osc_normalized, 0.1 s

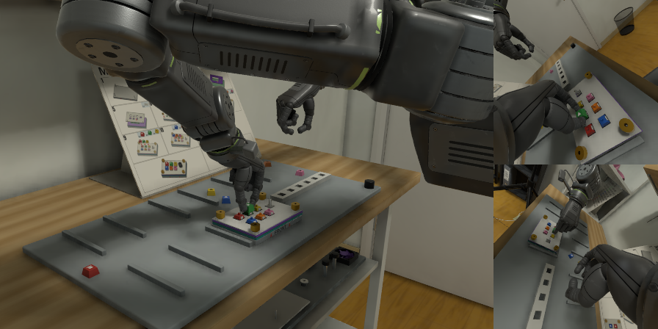R 440 -129 138, 0 0 -100, 36 93 0, 4, tips 15 27 90, 15 52 92, 6 36 62, -8 34 55, -18 33 50. L 409 70 53, 0 0 -100, -3 100 0, 3, tips 12 -27 104, 14 -50 105, 6 -36 55, -8 -33 49, -17 -32 45. Base. Camera -41 673 361, 58 -76 -30, -79 -61 3

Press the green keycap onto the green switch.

[0.000, 0.000, 0.000, 0.000, 0.000, 0.000, 0.90, 0.000, 0.000, 0.000, 0.000, 0.000, 0.000, 0.000, 0.000, 0.000, 0.000, 0.000, 0.000, 0.000, 0.000, 0.000, 0.002, 0.003, -0.010, 0.000, 0.000, 0.000, 1.00, 0.000, 0.000, 0.000, 0.000, 0.000, 0.000, 0.000, 0.000, 0.000, 0.000, 0.000, 0.000, 0.000, 0.000, 0.000, 0.000, 0.000, 0.000]
